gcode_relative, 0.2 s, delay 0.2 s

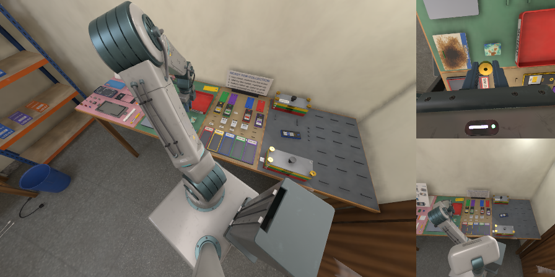R 405 -275 128, 1 0 -100, 32 -95 0, 24. Base. Head -51 57. Camera -33 96 691, 34 -42 -84, -78 -63 0

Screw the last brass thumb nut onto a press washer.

G91 G1 X-54.2 Y-11.5 Z-0.6 A-0.3 B0.1 C0.5 S15.8
